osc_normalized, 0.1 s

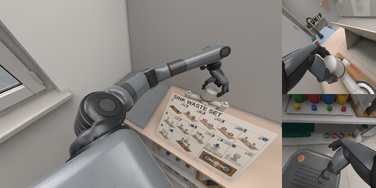R 190 -65 478, -37 37 -85, 90 -9 -43, 96, tips 17 -13 122, 29 106 123, 6 107 125, -18 107 121. L 680 146 1073, 0 1 -100, -24 97 1, 69, tips 16 -4 123, 27 -88 125, 6 -89 125, -13 -42 57. Base. Head 54 46. Camera 99 65 1465, 41 56 -72, 81 -59 0

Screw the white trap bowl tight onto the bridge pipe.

[0.000, 0.000, 0.000, 0.000, 0.000, 0.000, -1.00, 0.000, 0.000, 0.000, 0.000, 0.000, 0.000, 0.000, 0.000, 0.000, 0.000, 0.000, 0.000, -0.003, -0.001, 0.001, -0.005, 0.002, 0.317, -0.59, 0.000, 0.000, 0.000, 0.000, 0.000, 0.000, 0.000, 0.000, 0.000, 0.000, 0.001, 0.008, 0.000, 0.000, 0.000, 0.000, 0.000]
